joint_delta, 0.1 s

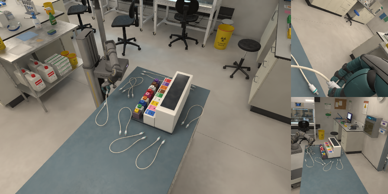R joints 61 37 0 67 147 -92 -63, 197 -454 1008, 1 0 -100, -100 -9 -1, 8, tips 12 29 105, 20 49 106, 5 51 105. Torso joints 527. Base. Camera 717 -1341 1977, -16 67 -72, 98 22 -1

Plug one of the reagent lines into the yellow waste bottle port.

R492459495428473461482492t502516494i498490497m500493497
